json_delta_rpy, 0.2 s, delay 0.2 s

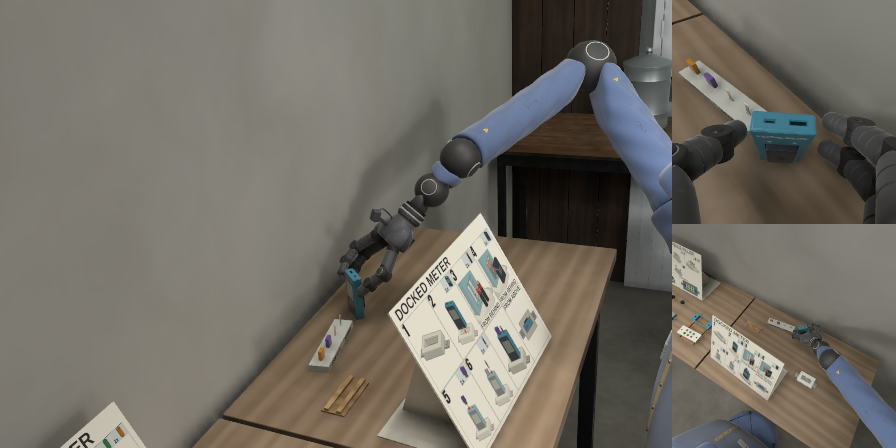R 805 -41 87, 55 51 -67, 68 -73 1, 72, tips 0 -48 176, 15 47 178, -15 46 178. Base. Camera 168 1326 894, 40 -82 -40, -91 -40 -10

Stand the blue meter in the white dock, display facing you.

{"arm": {"position": {"x": 0.5, "y": 1.9, "z": 2.8}, "rotation": {"roll": -8.3, "pitch": 9.1, "yaw": -0.7}}, "base": {"forward": 0.0, "left": -0.2, "turn_left": -0.1}}
